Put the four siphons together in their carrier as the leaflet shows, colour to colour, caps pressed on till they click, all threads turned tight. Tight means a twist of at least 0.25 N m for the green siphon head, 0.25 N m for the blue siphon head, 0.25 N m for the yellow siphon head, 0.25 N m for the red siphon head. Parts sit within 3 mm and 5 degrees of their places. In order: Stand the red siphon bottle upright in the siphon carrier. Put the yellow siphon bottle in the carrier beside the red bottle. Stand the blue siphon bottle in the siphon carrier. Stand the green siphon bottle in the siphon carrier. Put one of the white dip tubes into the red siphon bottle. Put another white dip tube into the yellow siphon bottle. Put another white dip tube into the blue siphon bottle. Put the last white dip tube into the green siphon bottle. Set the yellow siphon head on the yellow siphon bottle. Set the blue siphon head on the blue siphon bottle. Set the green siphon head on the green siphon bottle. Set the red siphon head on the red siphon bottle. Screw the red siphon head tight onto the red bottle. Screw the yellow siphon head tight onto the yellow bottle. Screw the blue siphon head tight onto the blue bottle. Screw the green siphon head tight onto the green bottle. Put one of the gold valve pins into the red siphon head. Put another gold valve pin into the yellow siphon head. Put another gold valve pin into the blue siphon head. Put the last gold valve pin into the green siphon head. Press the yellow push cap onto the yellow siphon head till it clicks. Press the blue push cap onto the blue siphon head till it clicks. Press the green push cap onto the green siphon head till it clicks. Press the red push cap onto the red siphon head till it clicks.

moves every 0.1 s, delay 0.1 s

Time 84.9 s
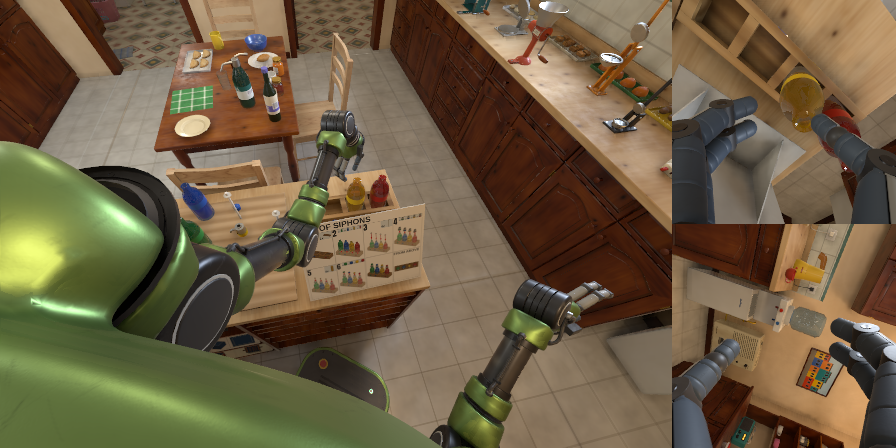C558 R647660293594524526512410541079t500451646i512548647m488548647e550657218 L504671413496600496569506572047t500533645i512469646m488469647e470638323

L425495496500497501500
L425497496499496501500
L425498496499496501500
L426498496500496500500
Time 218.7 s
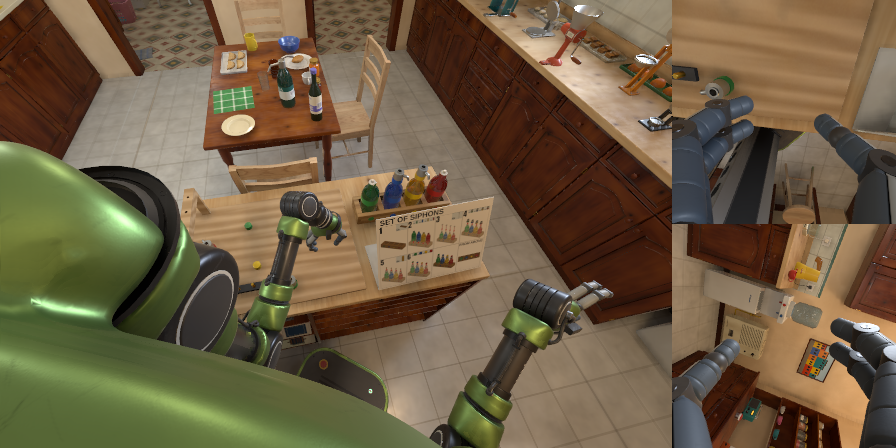C558 R648659293594524526512410541079t500451646i512548647m488548647e551657219 L486690348494600500598506517053t500536646i512466646m488466646e451657265

L457534477500525500500
L457534478500526501500
L458533479500526501500
L459532480500525500500
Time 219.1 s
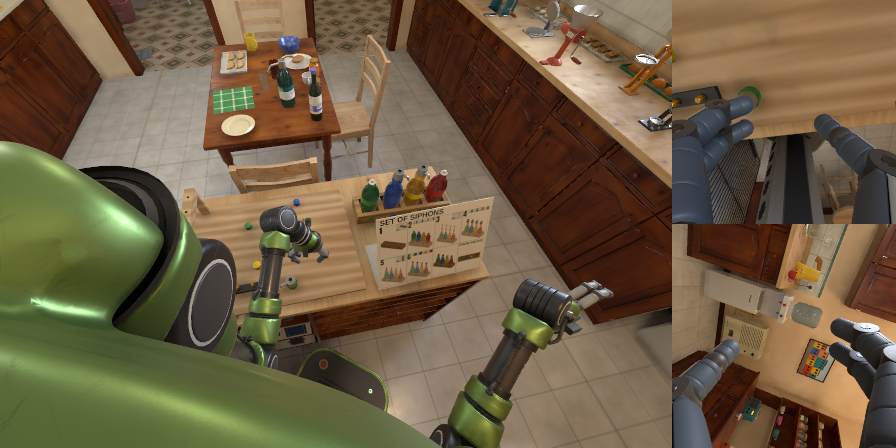C558 R648660293594524526512410541079t500451646i512548647m488548647e551657219 L471701341494600501599506489053t500536646i512466646m488466646e452657256

L462530482500524500500
L466529484500522500500
L475529489500516500500
L483528492500510501500
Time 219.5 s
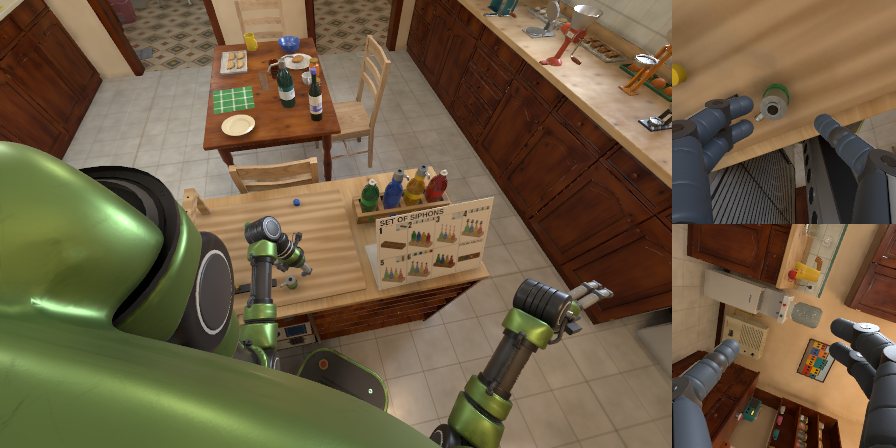C558 R648659293594524526512410541079t500451646i512548647m488548647e551657219 L459712335495600503593506463053t500536646i512466646m488466646e454656254

L491520496
L496511498500503501500
hold
hold
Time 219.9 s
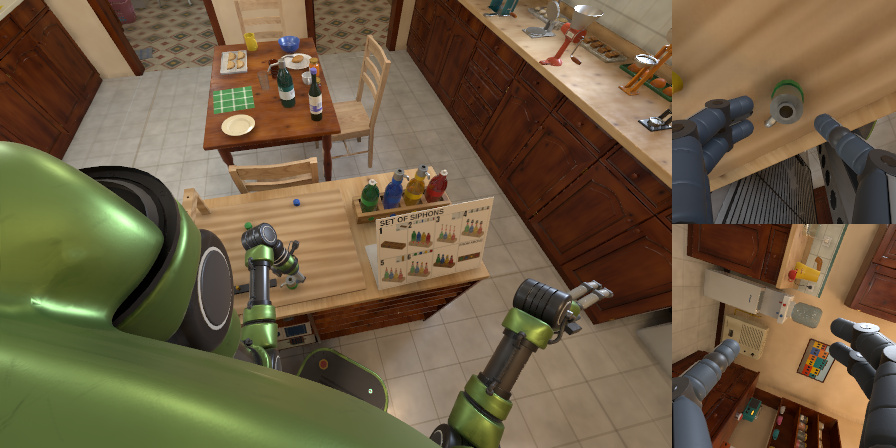C558 R648660294594524525512410541079t500451646i512548647m488548647e551657219 L455719333495600503589506455053t500536646i512466646m488466646e455656254

L500500499500500500500
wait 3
L501499500
hold
hold
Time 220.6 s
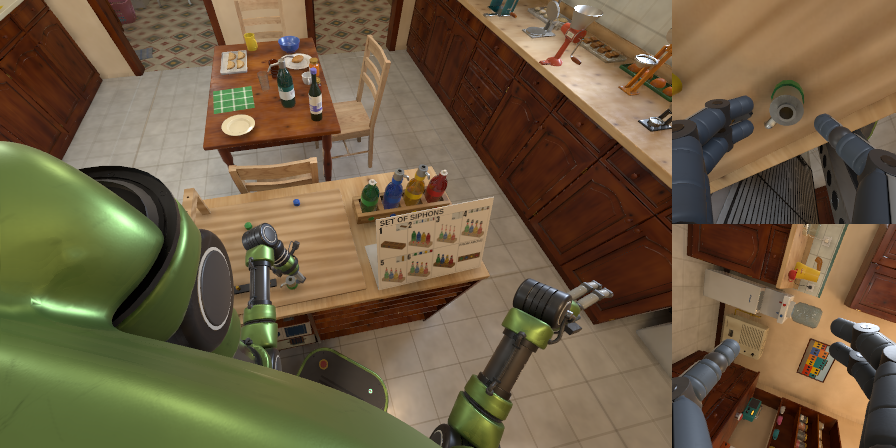C558 R648660294594524525512410541079t500451646i512548647m488548647e551657219 L455719333495600503589506454053t500536646i512466646m488466646e455656254

hold
L500507497
L500516496
L500526496
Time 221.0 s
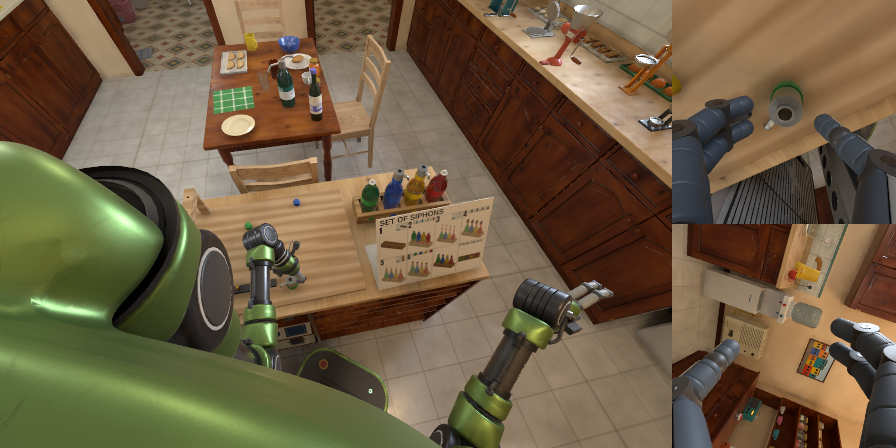C558 R648659293594524525512410541079t500451646i512548647m488548647e551657219 L455720333495600503589506454053t500536646i512466646m488466646e455656254

L500531497
L500532499500500500500
L500528499
L499521499
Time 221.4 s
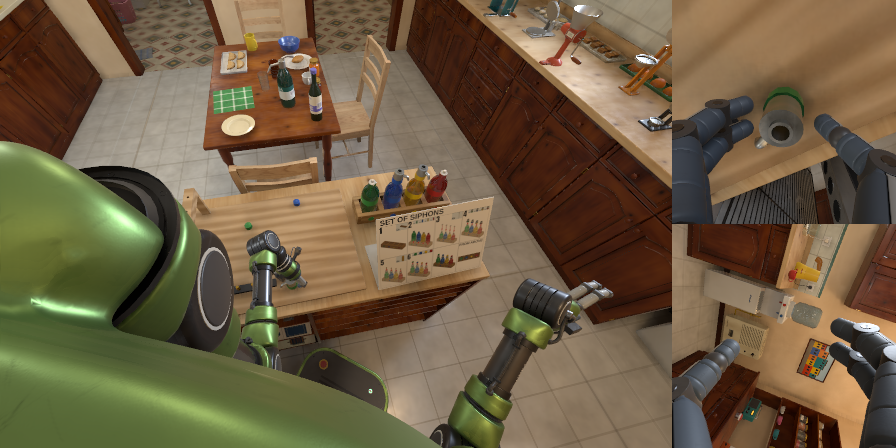C558 R648660294594524525512410541079t500451646i512548647m488548647e551657219 L455730333495600503589506454053t500536646i512466646m488466646e454656255

L499514498
L499508499
hold
hold
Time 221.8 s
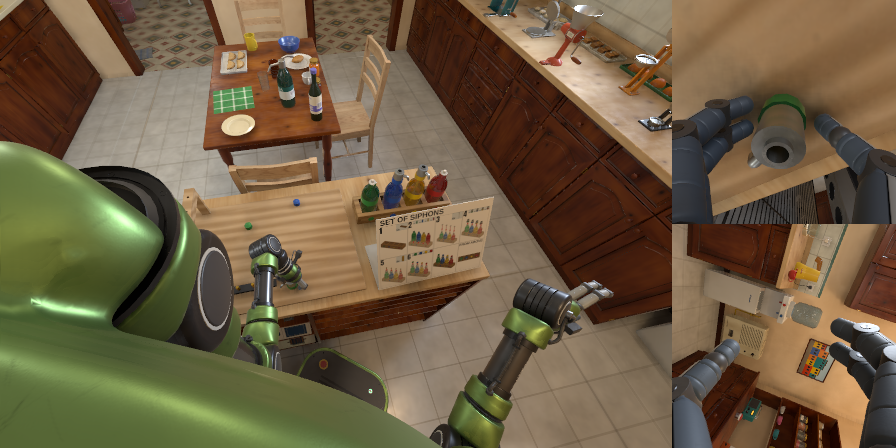C558 R648659293594524526512410541079t500451646i512548647m488548647e551657219 L455735332495600503589506454053t500536646i512466646m488466646e454657256

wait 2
Lt500495500i500505500m500505500
hold
Lt500495500i500505500m500505500
Lt500494500i500505500m500505500
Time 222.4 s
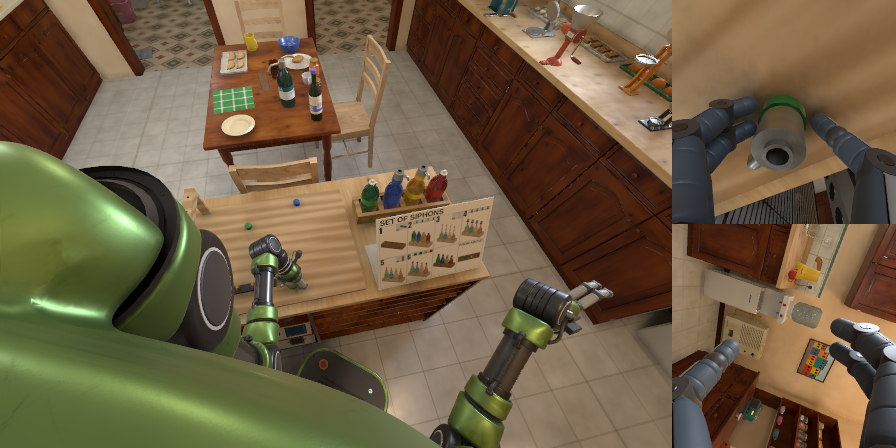C558 R648660293594524525512410541079t500451646i512548647m488548647e551657219 L455735333495600503589506454046t500532646i512469647m488469647e454657256

Lt500494500i500505500m500505500
L500499499t500494500i500505500m500505500
Lt500499500i500505500m500501500
Lt500498499i500501500
Lt500490497i500506498m500507498
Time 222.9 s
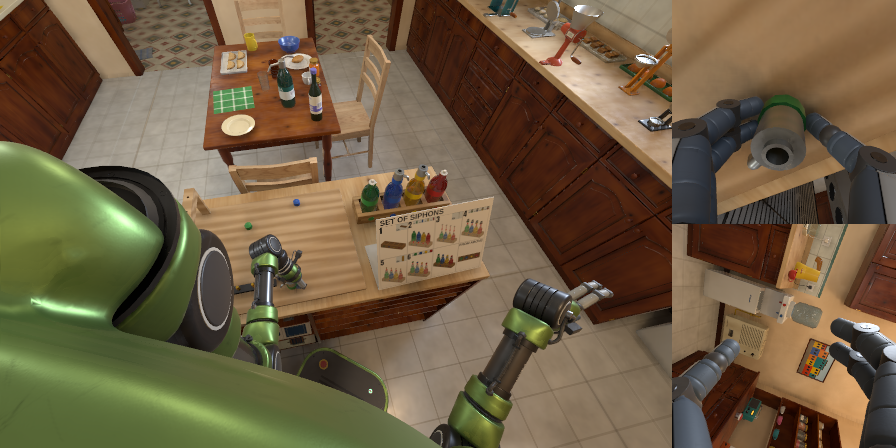C558 R648659293594524525512410541079t500451646i512548647m488548647e551657219 L455735333495600503589506454036t500527646i512474647m488473647e454657256

Lt500482493i500511496m500513496
Lt500477492i500516495m500518495
Lt500479492i500516495
L500492499m500518495
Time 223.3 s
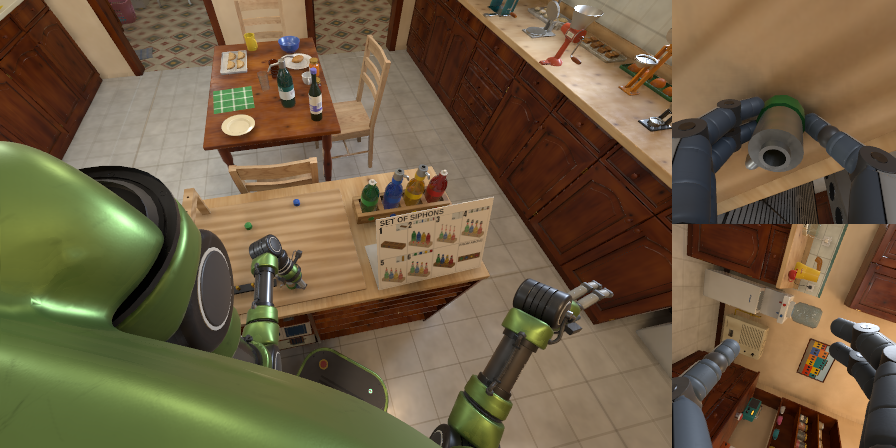C558 R648659293594524525512410541079t500451646i512548647m488548647e551657219 L455735332495600503589506454033t500524645i512475646m488473646e454657256

L500480499
L505466504500498500500
L514456513500494500500
L525452524500489500500
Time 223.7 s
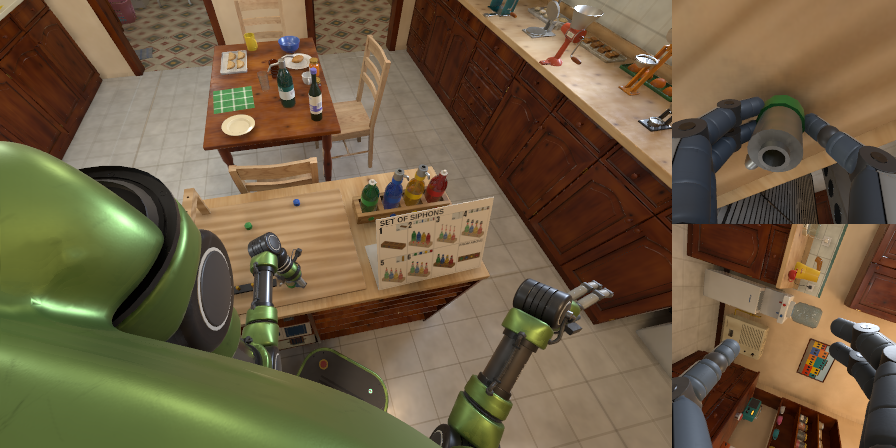C558 R648659293594524525512410541079t500451646i512548647m488548647e551657219 L456730333495600503589506455033t500524645i512475646m488473646e454656255

L534454535500484500500
L541459542500481499500
L545463545500480499500
L547465546500479499500
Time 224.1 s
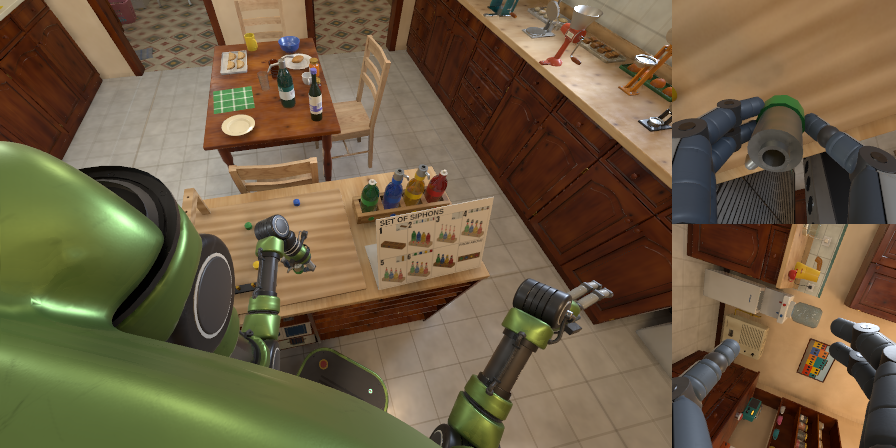C558 R648660294594524525512410541079t500451646i512548647m488548647e551657219 L465716343494600502595507469033t500524645i512475646m488473646e453657261

L548466546500479499500
L548466546500479499500
L548466546500479499500
L548466547500479499500
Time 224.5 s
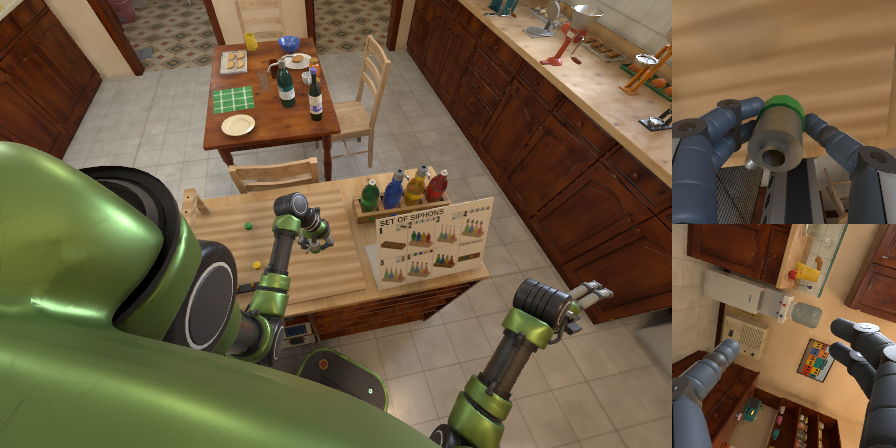C558 R648659293594524525512410541079t500451646i512548647m488548647e551657219 L480705358493600500599507491033t500524645i512475646m488473646e453657274

L548466547501479499500
L548466547501479500500
L548466546501479500500
L547466546501479499500
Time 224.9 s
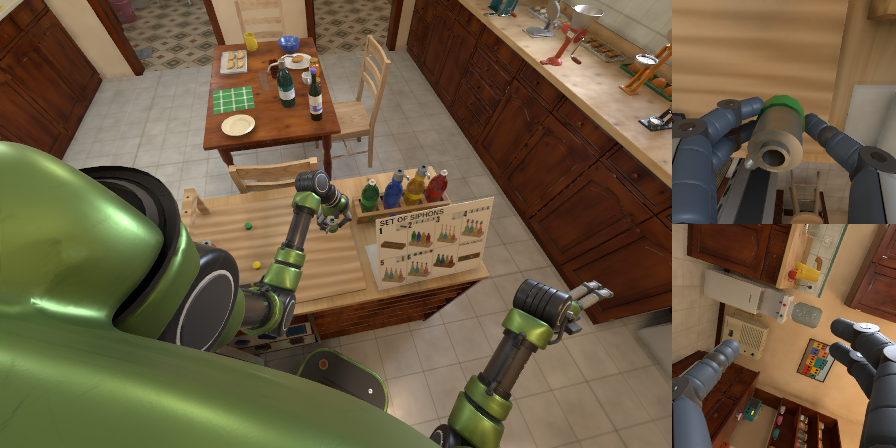C558 R648659293594524525512410541079t500451646i512548647m488548647e551657219 L495695374494600499599507515033t500524645i512475646m488473646e458655290

L547466546501479499500
L547466547501479499500
L547466547501479500500
L548467547500479500500
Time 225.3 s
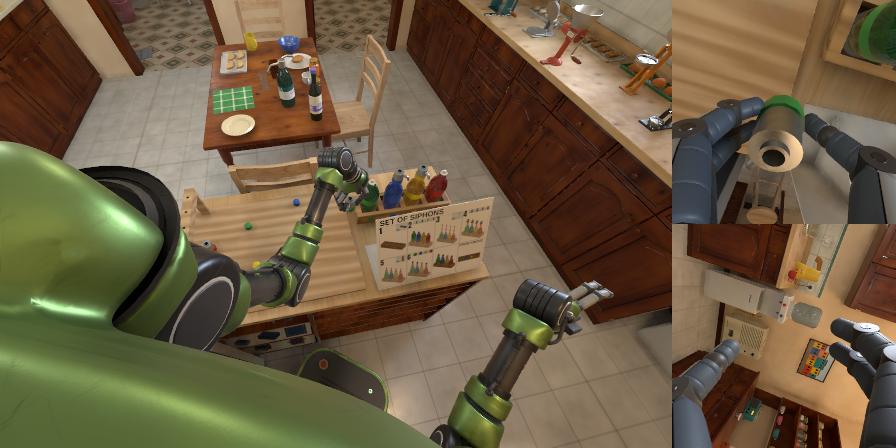C558 R648659293594524525512410541079t500451646i512548647m488548647e551657219 L511684389494600497592506538033t500524645i512475646m488473646e467649306

L548468547501478499500t500481493i500517494m500519494
L547473546501479499500
L543482543501481499500
L534496533501485500500
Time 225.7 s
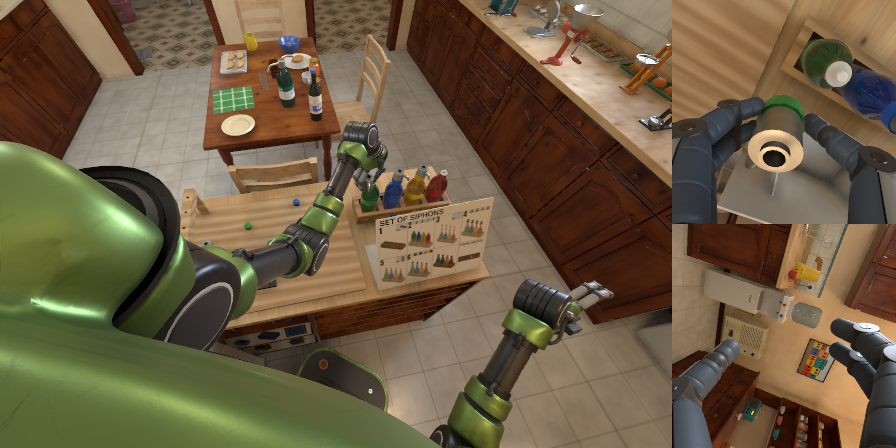C558 R647660293594524525512410541079t500451646i512548647m488548647e550657218 L526674404495600496581506559033t500524645i512475646m488474646e477638320

L520512520
L508518508
L501514501
L499507499
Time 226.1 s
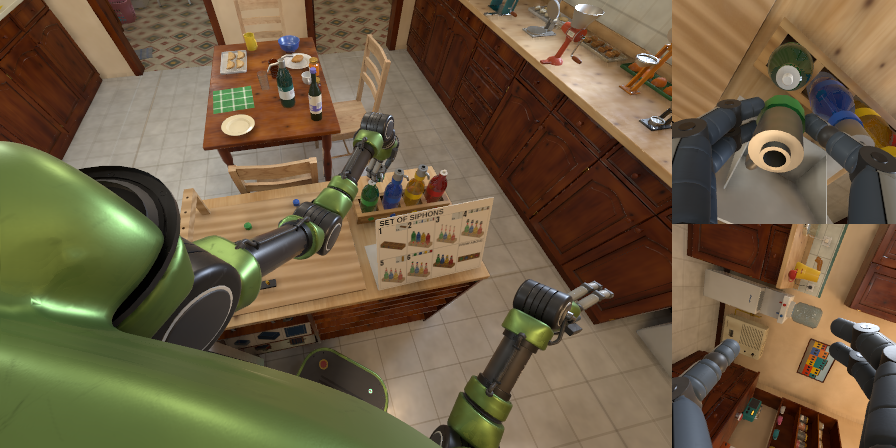C558 R647660293594524525512410541079t500451646i512548647m488548647e550657218 L535676413495600495572507569033t500524645i512475646m488474646e483629327

hold
hold
hold
L491499508499500500500
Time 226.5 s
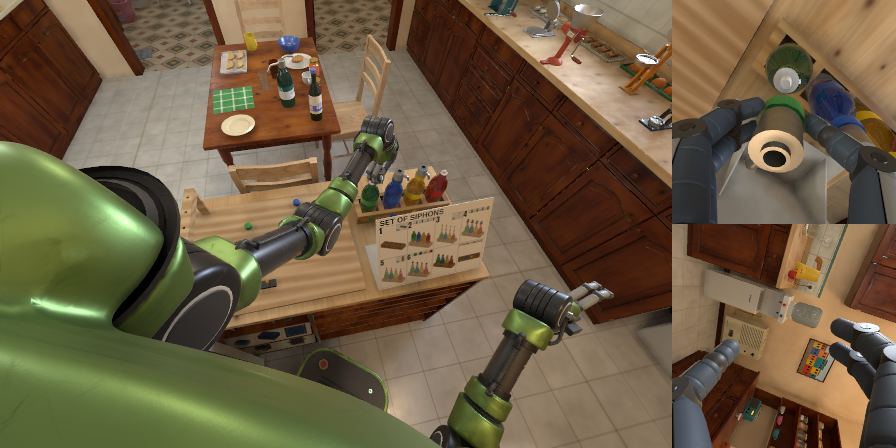C558 R647659293594524525512410541079t500451646i512548647m488548647e550657218 L535678413495600496572506569033t500524645i512475646m488474646e484630327

L484499515498499500500
L484502515
L490507509498500500500
L496513503
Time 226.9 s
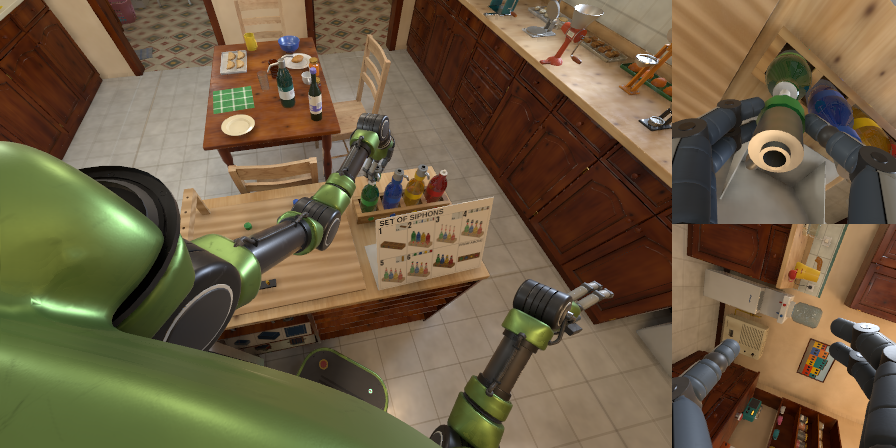C558 R647660293594524526512410541079t500451646i512548647m488548647e550657218 L532678417495600494572507569033t500524645i512475646m488474646e483627330

L499518500
L500519499
L499518499
L499514499
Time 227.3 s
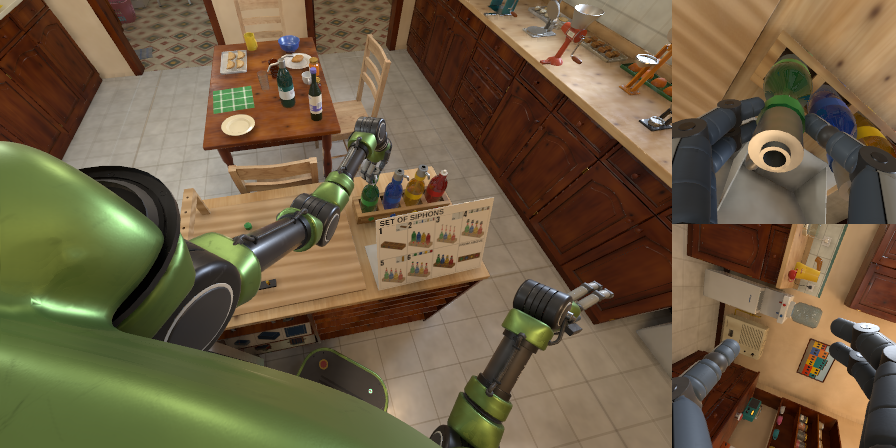C558 R647659293594524525512410541079t500451646i512548647m488548647e550657218 L531684418495600493572508569033t500524645i512475646m488474646e483626331

L499511499
L499507499
L500504498
L500502498
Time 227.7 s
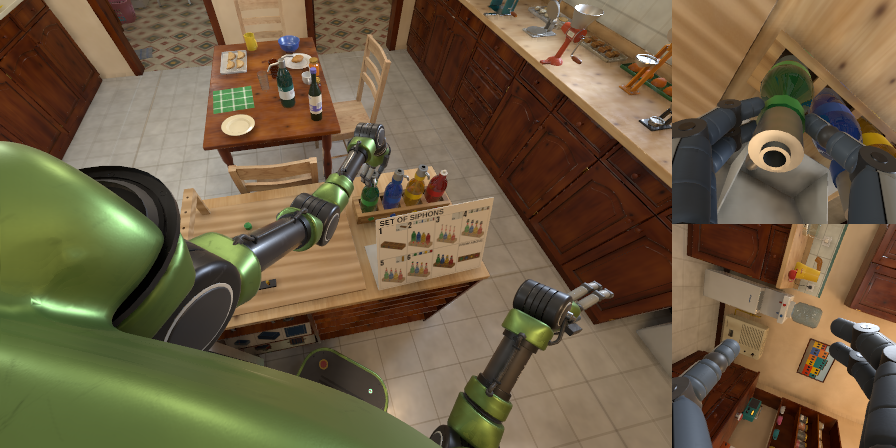C558 R647659293594524526512410541079t500451646i512548647m488548647e550657218 L531688418495600493572508569032t500524645i512475646m488474646e483626331

hold
L499500499
hold
hold
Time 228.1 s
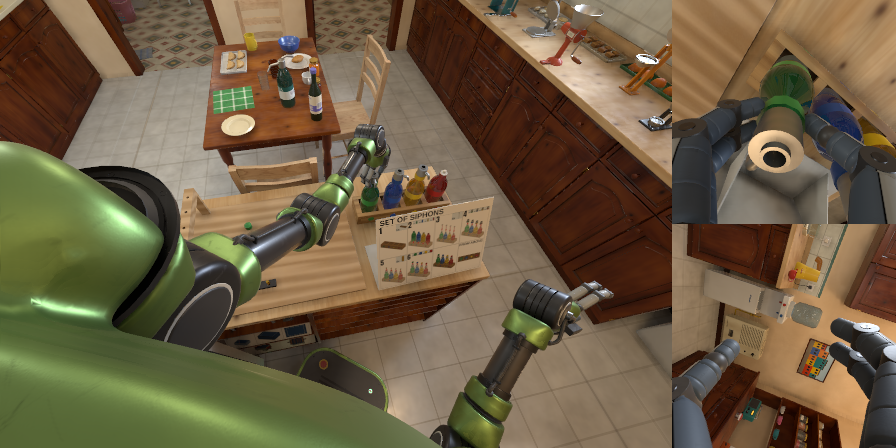C558 R647659293594524526512410541079t500451646i512548647m488548647e550657219 L531689418495600493572508569032t500524645i512475646m488474646e483626332

Lt500490498i500508498m500510498
Lt500501500i500501500m500501500
Lt500501500i500499500m500499500
Lt500502500i500498500m500497500
Lt500503500i500496500m500496500
Lt500509500i500492500m500492500
Lm500495500
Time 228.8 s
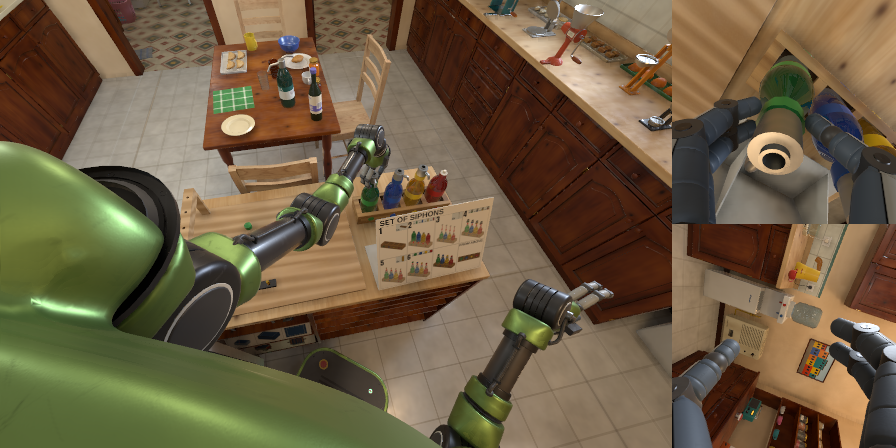C558 R647660293594524525512410541079t500451646i512548647m488548647e550657218 L531689418495600493572508569041t500528645i512472646m488469647e483626332

hold
hold
hold
L499493499
L499483499
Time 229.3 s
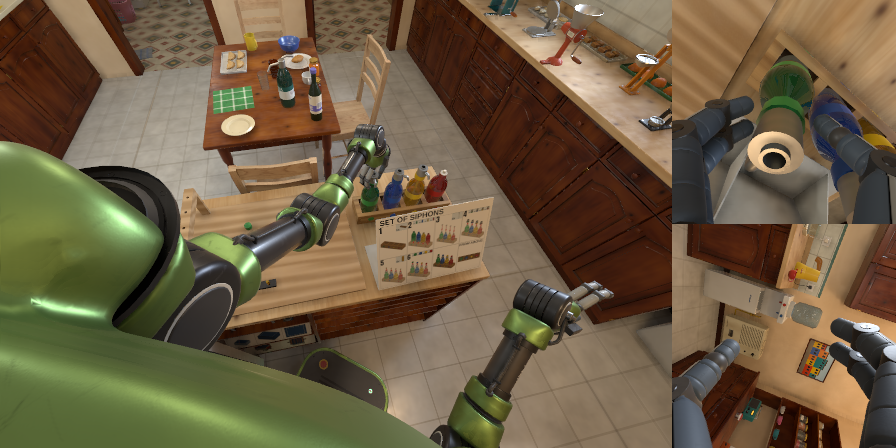C558 R647659293594524526512410541079t500451646i512548647m488548647e550657218 L531689418495600493572508569052t500535645i512466646m488466647e483626332

L499468499t500501501
L498453499
L486454498500498500500
L466469497500495502500
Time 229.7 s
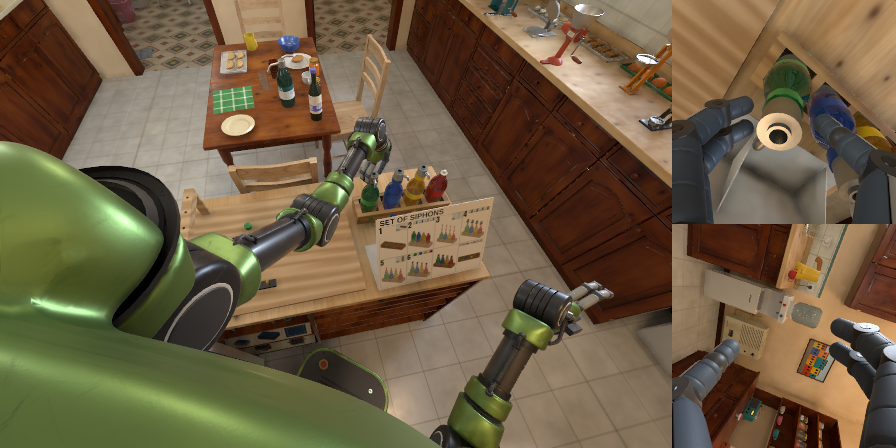C558 R647659293594524525512410541079t500451646i512548647m488548647e550657218 L531681418495600493572508569053t500536646i512466646m488466647e483626331

L447491495500493503500
L436507494500491504500
L432516493501491505500
L432521491501490505500
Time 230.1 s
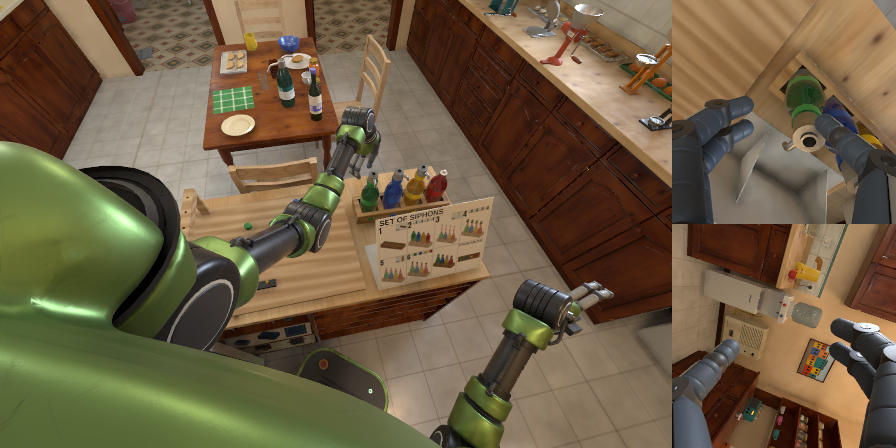C558 R647660293594524526512410541079t500451646i512548647m488548647e550657218 L517674417494600494567509573054t500536646i512466646m488466647e476631329

L433523490502490505500
L433523488502490505500
L434523487503490506500
L434523485503491506500
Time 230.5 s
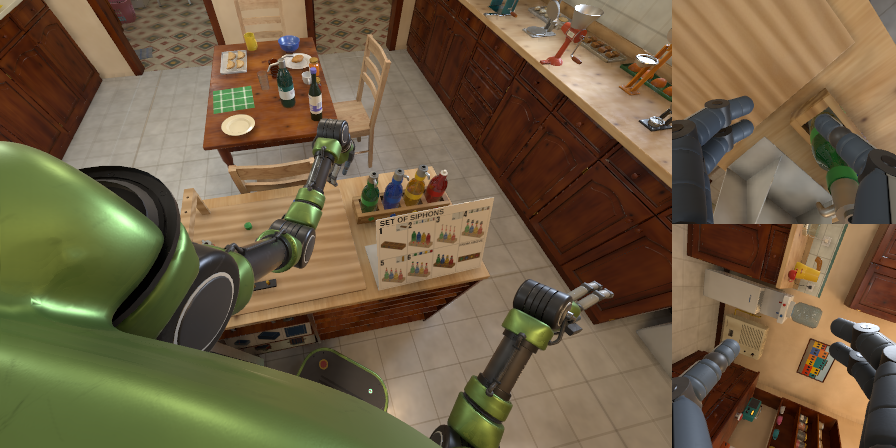C558 R648659293594524526512410541079t500451646i512548647m488548647e551657218 L496682414489599494558511581054t500536646i512466646m488466647e468640321

L434522484503491506500
L434522482504490506500
L434521480504490506500
L434520479504490507500
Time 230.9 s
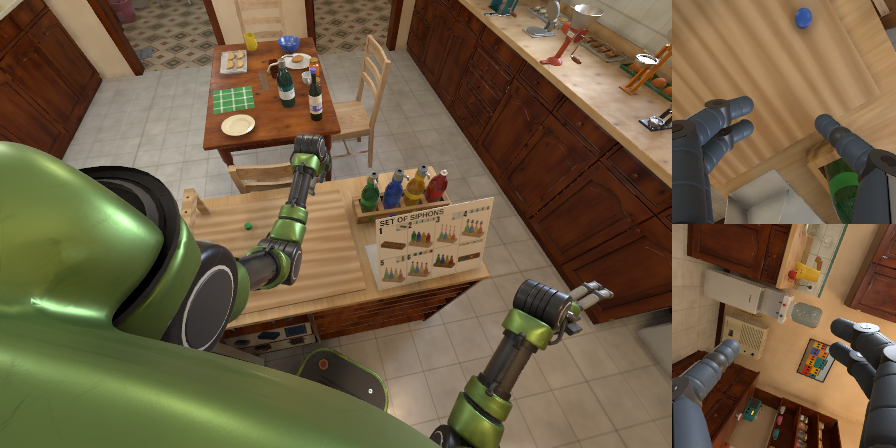C558 R648659293594524526512410541079t500451646i512548647m488548647e551657219 L474689410484599496549511587054t500536646i512466646m488466647e460646312

L434518478504490508500
L435517477504490508500
L435516475505491508500
L436515473505491509500
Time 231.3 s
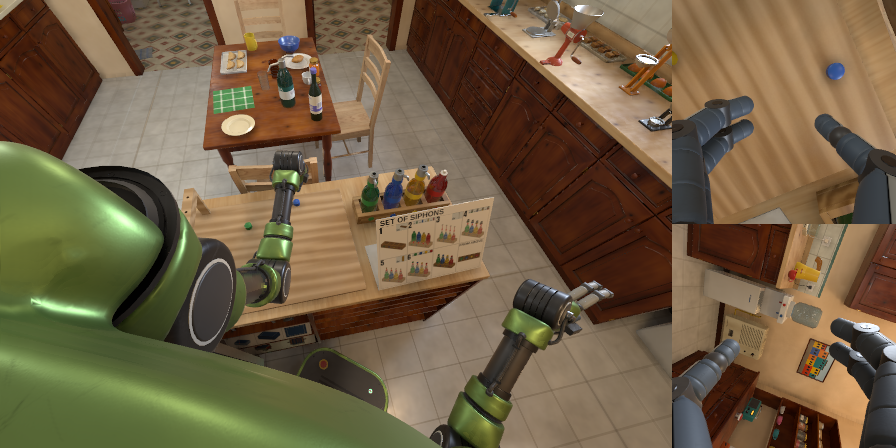C558 R648659293594524526512410541079t500451646i512548647m488548647e551657219 L453696403476597498538511592054t500536646i512466646m488466647e454651302

L436514471505491510500
L437513471505491510500
L437512470505491511500
L437511468505491511500
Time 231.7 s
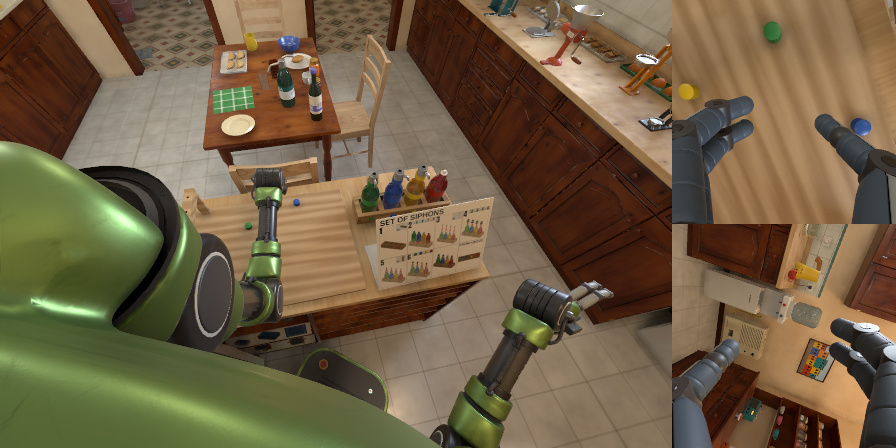C558 R648659293594524526512410541079t500451646i512548647m488548647e551657219 L432700395467594501527508596054t500536646i512466646m488466647e451655292

L438510467506492512500
L438508466506492513500
L438507465506493514500
L439506464505493515500
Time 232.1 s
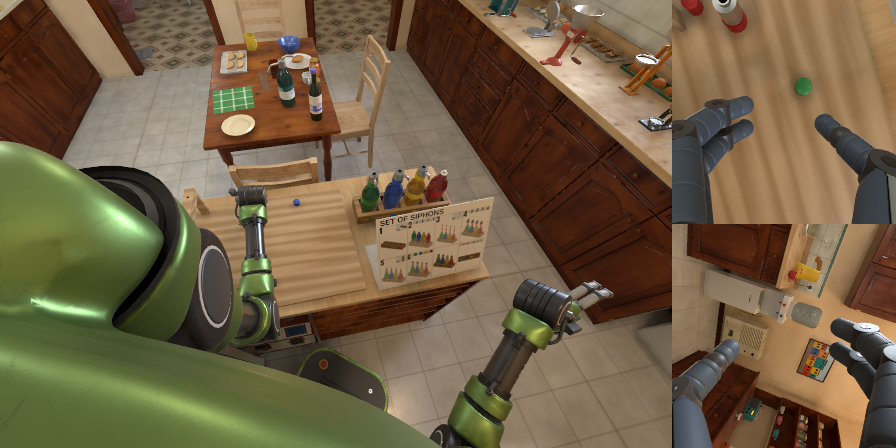C558 R648659293594524526512410541079t500451646i512548647m488548647e551657219 L412704385456590503517505598053t500536646i512466646m488466647e450657281

L441507465505493516500
L445507467504494516500
L453509471504496515500
L464511478503498512500
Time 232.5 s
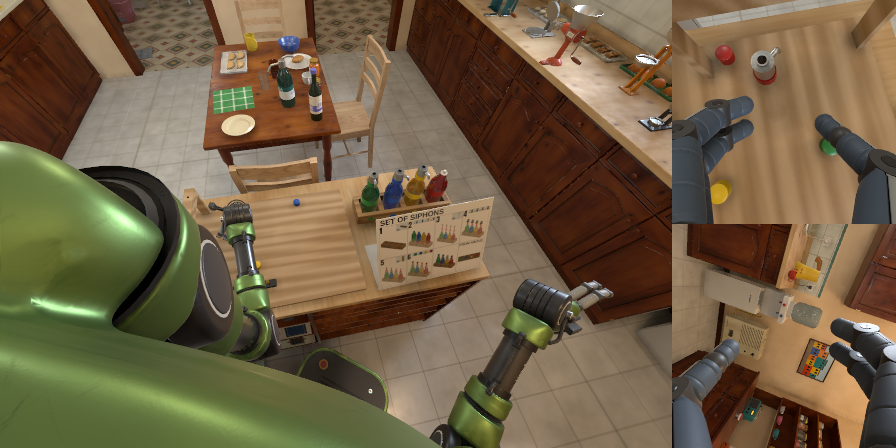C558 R648659293594524526512410541079t500451646i512548647m488548647e551657219 L392706374441581504509502600053t500536646i512466646m488466647e451657273

L476512484502499509500
hold
L494504495
hold
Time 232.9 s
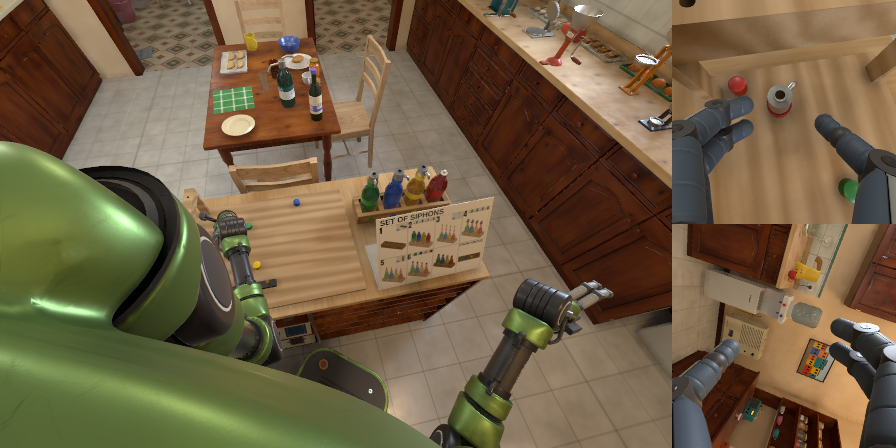C558 R648659293594524526512410541079t500451646i512548647m488548647e551657219 L382709369433574505507500600053t500536646i512466646m488466647e452657270

hold
hold
R500500498 L500500499
R500504498e500504500 L500504499e500504501
R500512499e500512500 L500511499e500512501
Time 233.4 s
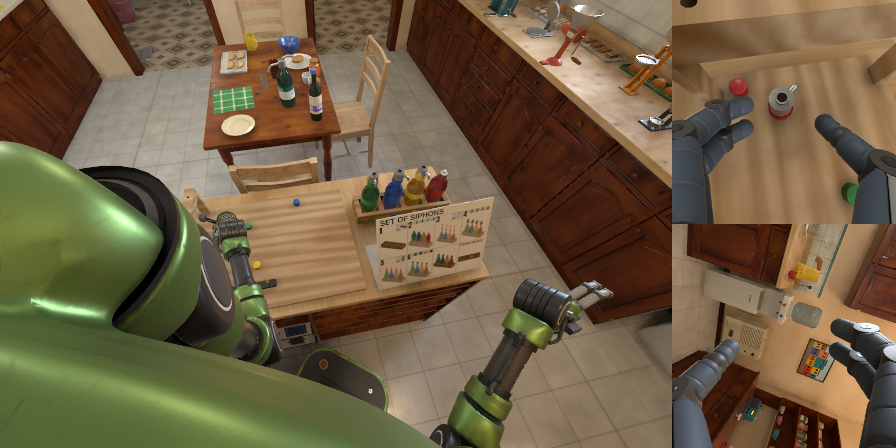C558 R648660293594524525512410541079t500451646i512548647m488548647e551657219 L382710368432573505507500600053t500536646i512466646m488466647e452657269

R500522499e500520500 L500521499e500520501
R500529499e499525499 L500529499e500525501
R500532499e499527499 L500532499e499527501
R500530499e499528499 L500530499e500528501
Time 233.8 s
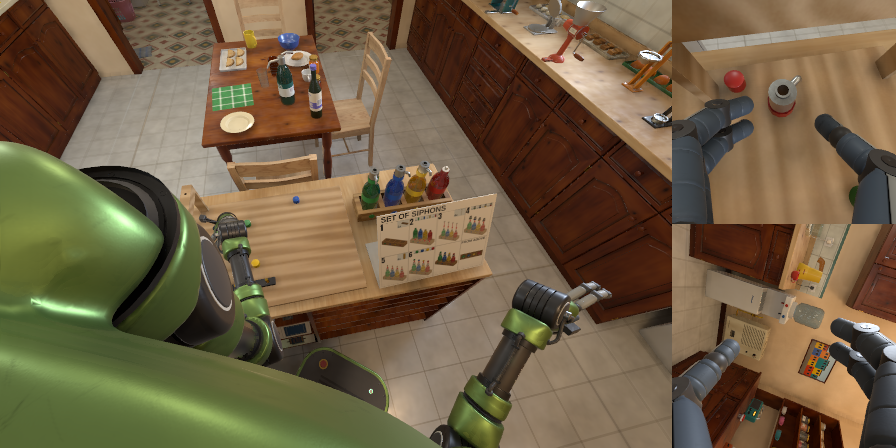C558 R648661293594524525512410541079t500451646i512548647m488548647e551656219 L382711368432573505507500600053t500536646i512466646m488466647e452656270

R500529499e500528500 L500528499e500528501
R500527498e500528500 L500527499e500528501
R500524498e501528501 L500524499e500528500
R500516499e501524502 L500517499e500524500
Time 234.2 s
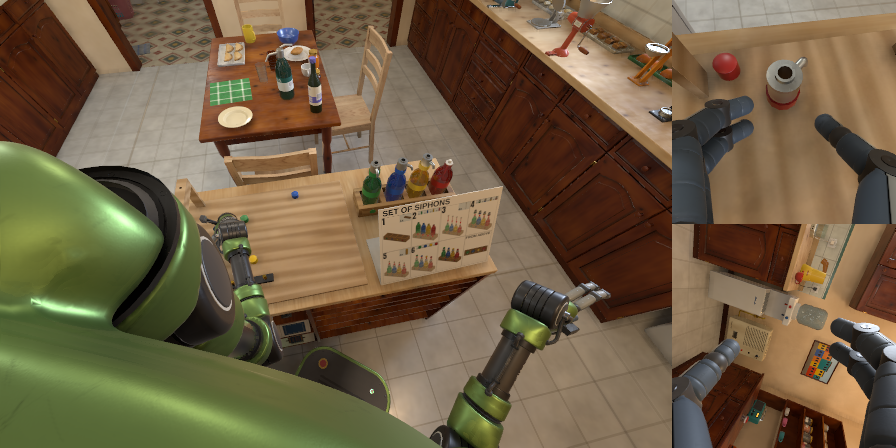C558 R648661293594524526512410541079t500451646i512548647m488548647e551656219 L382712368432573505507500600053t500536646i512466646m488466647e452656270

R500508499 L500508499
hold
hold
hold
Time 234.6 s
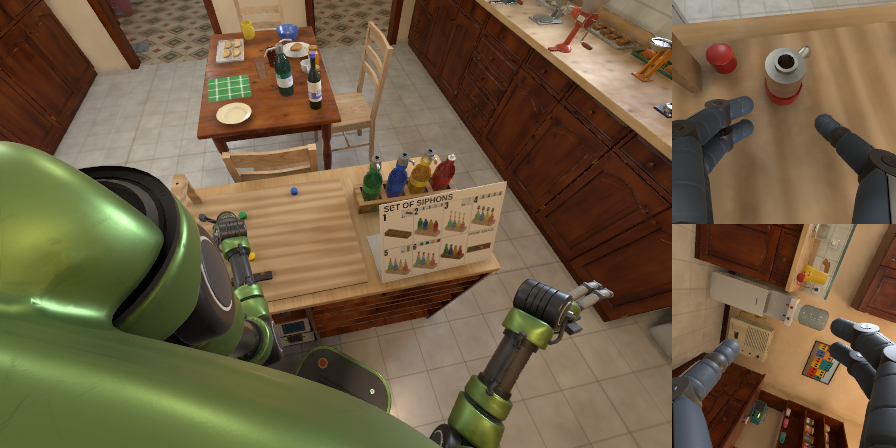C558 R648659293594524526512410541079t500451646i512548647m488548647e551657219 L382710368432573505507500600053t500536646i512466646m488466647e452657269

L495501500500497496500t500499500m500501500
L490502501500495493500t500494499i500504500m500504500
L482504501500493492500t500499500i500500501m500501500
L477507501500494492500t500499500i500501501
L476507500t500501500
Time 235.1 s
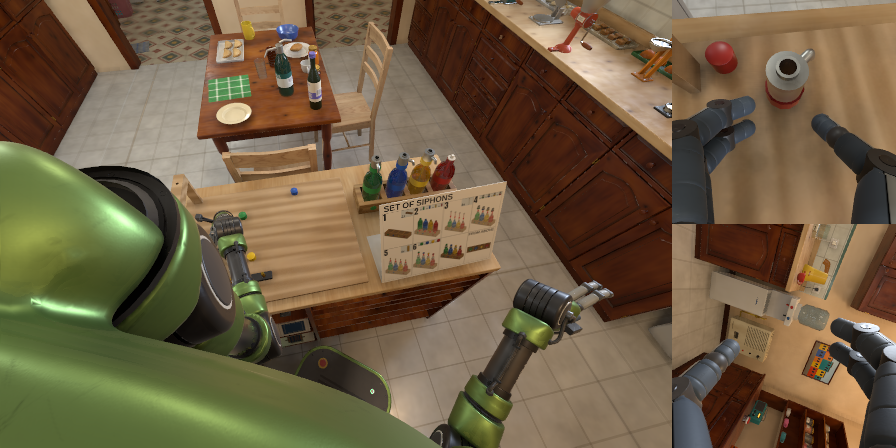C558 R648660293594524526512410541079t500451646i512548647m488548647e551657219 L379711369436577502503500600049t500533645i512467646m488468647e451657273

L478506500
L483504499500499499500
L487503499
L492501499
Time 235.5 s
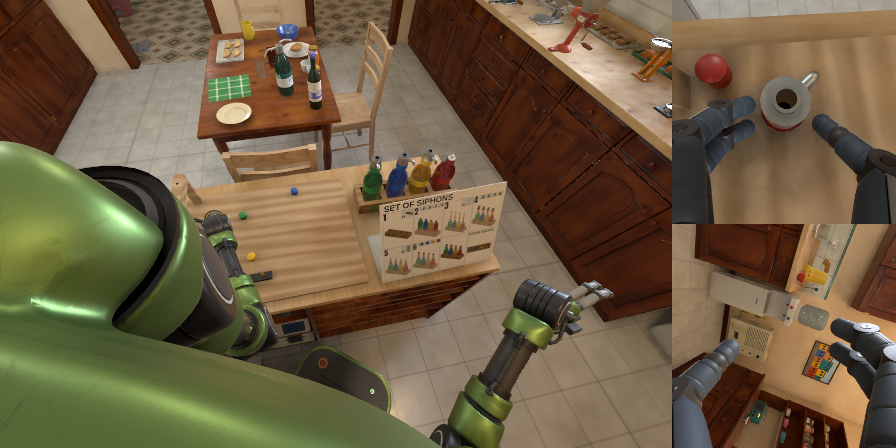C558 R648660293594524526512410541079t500451646i512548647m488548647e551657219 L372713369440580500499500600050t500534645i512467647m488467647e448657277

R500500499
hold
hold
hold
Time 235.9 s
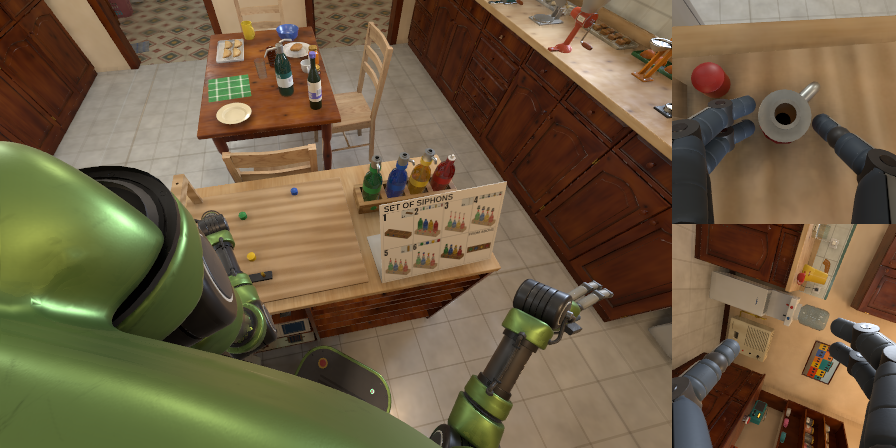C558 R648660293594524525512410541079t500451646i512548647m488548647e551657219 L370714369440580499499500600050t500534645i512467647m488467647e447657278

Lt500495500i500506500m500505500
hold
Lt500495500i500506500m500505500
Lt500495500i500506500m500505500
Lt500495500i500506500m500505500
